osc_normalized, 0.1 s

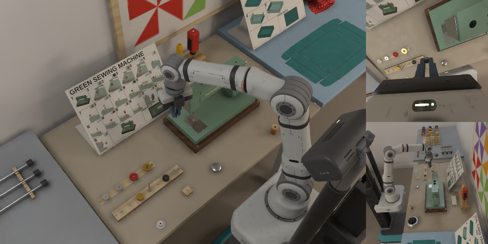R 506 169 1022, -1 0 -100, -30 -95 0, 9. Base. Camera -146 721 2079, 45 -41 -79, -67 -75 0

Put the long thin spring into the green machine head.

[0.053, -0.121, 0.070, 0.000, 0.007, 0.080, 1.00, 0.000, 0.000, 0.000]
